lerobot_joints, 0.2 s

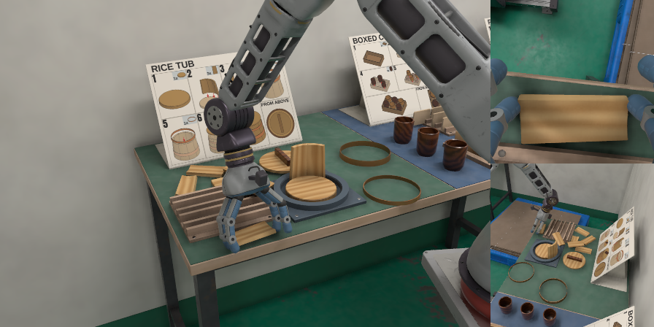R joints 36 39 107 12 55 -73, 694 -233 23, -17 34 -92, 89 46 1, 106, tips 18 -61 147, 18 61 146, -18 56 146, -18 -55 147. Torso joints 360. Camera 723 543 562, -1 -90 -44, -100 4 -5
{"j1.pos": 36.1, "j2.pos": 39.0, "j3.pos": 107.1, "j4.pos": 12.4, "j5.pos": 54.6, "j6.pos": -72.9, "grip.pos": 84, "thumb_x.pos": 18.4, "thumb_y.pos": -60.5, "thumb_z.pos": 147.0, "index_x.pos": 18.4, "index_y.pos": 61.1, "index_z.pos": 146.4, "middle_x.pos": -18.4, "middle_y.pos": 56.4, "middle_z.pos": 146.2, "ring_x.pos": -18.4, "ring_y.pos": -55.1, "ring_z.pos": 146.8, "t1.pos": 360.3}

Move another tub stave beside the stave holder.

{"j1.pos": 36.2, "j2.pos": 38.5, "j3.pos": 107.1, "j4.pos": 12.4, "j5.pos": 55.1, "j6.pos": -73.0, "grip.pos": 84, "thumb_x.pos": 18.4, "thumb_y.pos": -61.3, "thumb_z.pos": 146.9, "index_x.pos": 18.4, "index_y.pos": 60.8, "index_z.pos": 146.5, "middle_x.pos": -18.4, "middle_y.pos": 42.5, "middle_z.pos": 147.2, "ring_x.pos": -18.4, "ring_y.pos": -38.5, "ring_z.pos": 147.7, "t1.pos": 360.3}
